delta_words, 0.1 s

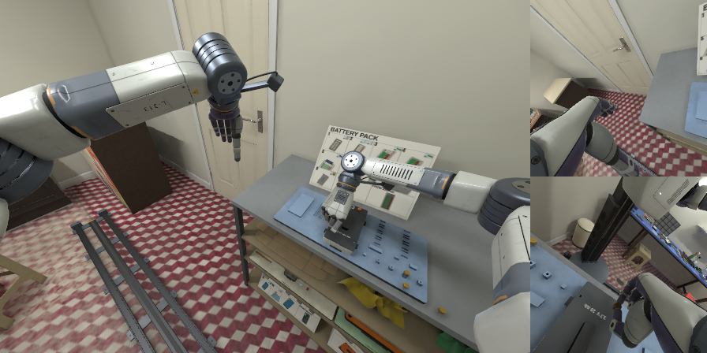R 238 490 387, 0 100 0, -59 0 -81, 2, tips 18 34 106, 18 57 108, 7 45 63, -10 43 56, -22 41 51. L -83 218 446, 0 100 0, 23 0 -97, 96, tips 15 12 123, 21 -106 124, 4 -106 125, -13 -107 122, -28 -104 102. Base. Camera 560, 0 58 81, 100 0 0

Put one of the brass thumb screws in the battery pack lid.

R left 11 down 1 away 7 ccw 17 close 2t500506497i501493497m500500500r500499500l501499501 L right 0 tipaway 0
